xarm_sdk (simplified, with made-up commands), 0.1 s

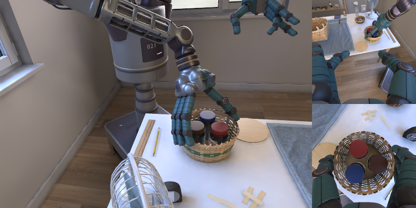R 770 -157 94, 53 -5 -85, -10 -100 0, 202, tips 0 -126 228, 37 111 235, 0 124 231, -37 124 230. L 607 267 342, 48 -70 -52, -83 -55 -2, 108, tips 0 69 232, 37 -155 214, 0 -67 234, -37 -163 208. Camera 1239 -660 632, -73 44 -53, 55 83 -8
right.set_servo_cartesian([769.7, -156.8, 93.8, -180.0, -32.3, -5.5])
right.set_gripper_position(850)
right.move_thumb(0.0, -126.3, 228.0)
right.move_index(36.8, 110.9, 234.8)
right.move_middle(0.0, 123.6, 231.0)
right.move_ring(-36.8, 123.9, 230.4)
left.set_servo_cartesian([606.7, 267.0, 342.4, -177.8, -58.5, -58.2])
left.set_gripper_position(456)
left.move_thumb(0.0, 69.5, 232.0)
left.move_index(36.8, -155.3, 214.4)
left.move_middle(0.0, -67.0, 234.2)
left.move_ring(-36.8, -162.9, 208.0)

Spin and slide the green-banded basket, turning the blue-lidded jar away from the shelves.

right.set_servo_cartesian([769.9, -157.3, 92.7, -179.9, -32.3, -5.9])
right.move_thumb(0.0, -127.0, 227.1)
right.move_index(36.9, 112.8, 234.9)
right.move_middle(0.0, 125.3, 229.6)
right.move_ring(-36.9, 125.2, 228.9)
left.set_servo_cartesian([606.8, 267.0, 342.3, -177.7, -58.5, -58.3])
left.set_gripper_position(461)
left.move_thumb(0.0, 70.3, 231.9)
left.move_index(36.9, -159.4, 211.3)
left.move_middle(0.0, -67.6, 234.2)
left.move_ring(-36.9, -164.1, 206.9)
